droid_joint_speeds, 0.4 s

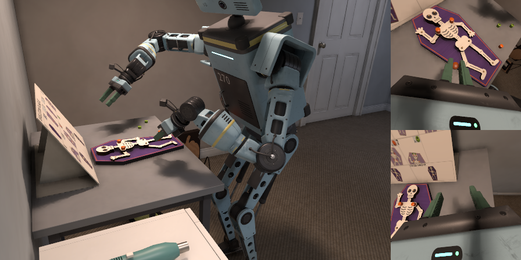R joints 115 62 -108 116 -146 46 70, 587 -274 151, 76 15 -64, 20 -98 1, 63. L joints 43 27 -32 124 -134 76 -8, 458 65 93, 38 -61 -69, -85 -53 0, 15. Torso joints 438. Base. Camera 835 1147 598, -41 -83 -39, -90 43 2

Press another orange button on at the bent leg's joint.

[0.00, 0.00, 0.00, 0.00, 0.00, 0.00, 0.00, 0.42, 0.19, -0.37, -0.28, -0.44, -0.23, -0.11, -0.04, 1.00, 0.000, 0.000, 0.000, 0.000]
